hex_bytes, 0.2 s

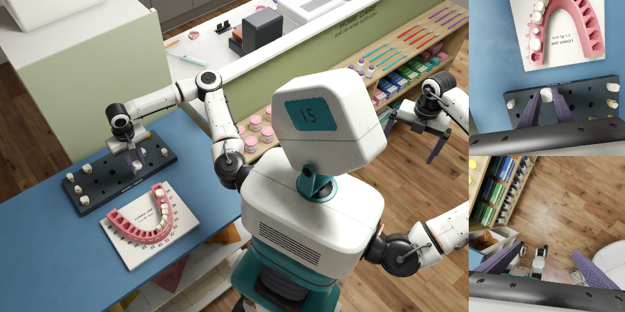R 490 942 736, 0 100 0, 84 0 -54, 128. L -393 1112 830, -1 100 2, -80 0 -60, 29. Base. Camera 1235, -3 79 61, 100 4 0

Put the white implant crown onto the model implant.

800800800800800800000A867E57FF803816916D8C800800800
